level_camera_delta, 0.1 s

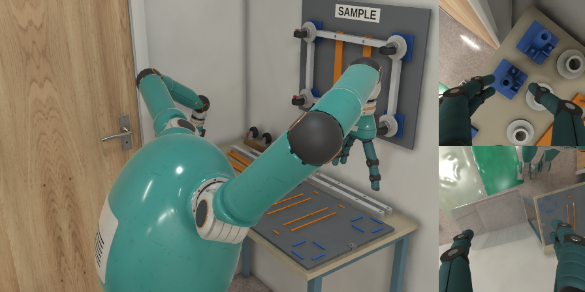R 308 499 1052, 0 100 0, -33 0 95, 126, tips 0 -75 146, 12 74 147, -12 74 147. L -145 810 1909, -23 97 9, 40 1 91, 55, tips 0 37 145, 12 -36 147, -12 -36 146. Base. Camera 1691, -1 38 93, 100 3 0

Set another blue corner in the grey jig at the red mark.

R500500500500500500500 L470500547503489505501t500501500i500499500m500499500 B500500500
